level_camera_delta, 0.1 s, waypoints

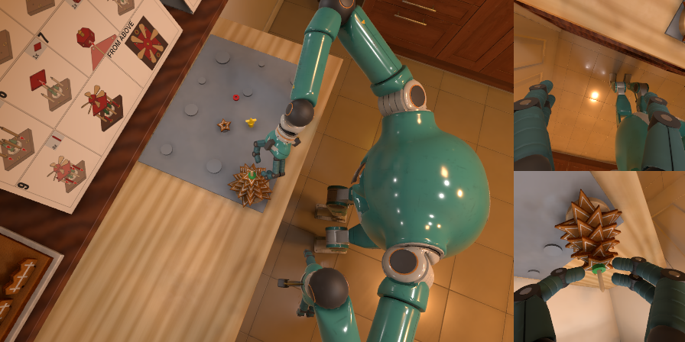R 28 890 294, -41 83 -38, 50 -15 -85, 34, tips 0 -27 130, 12 24 131, -12 23 130. L 140 829 -37, -1 100 -1, 10 1 100, 126, tips 0 75 145, 12 -74 147, -12 -74 147. Base. Camera 1058, 2 95 31, 100 -2 0

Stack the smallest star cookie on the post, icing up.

R501518560505488497501t500500500i500501500m500502500 L500500500500500501500 B500500500
